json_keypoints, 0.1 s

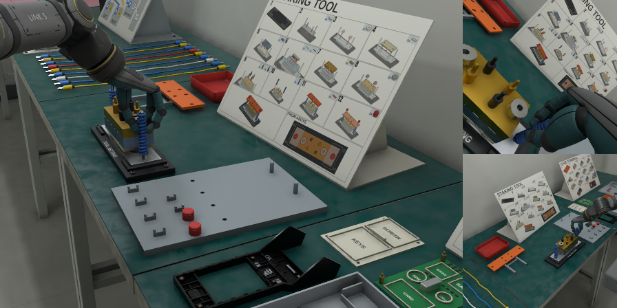R 434 -30 83, -1 0 -100, 100 -1 -1, 6, tips 13 30 104, 17 47 105, 3 51 105. Base. Camera 176 -869 434, 42 81 -42, 89 -46 1
{"arm": {"points": [434.6, -29.3, 202.8, 420.6, -29.5, 82.9, 446.9, -29.8, 82.7], "thumb": [12.7, 30.1, 104.4], "index": [17.1, 46.5, 105.1], "middle": [3.5, 51.3, 105.1]}, "base": [0.0, 0.0, 0.000]}

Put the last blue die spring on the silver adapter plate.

{"arm": {"points": [434.3, -29.1, 193.2, 423.6, -29.5, 73.3, 443.6, -29.7, 73.2], "thumb": [12.7, 32.1, 104.4], "index": [16.9, 44.6, 104.5], "middle": [3.5, 49.3, 105.1]}, "base": [0.1, 0.0, 0.000]}
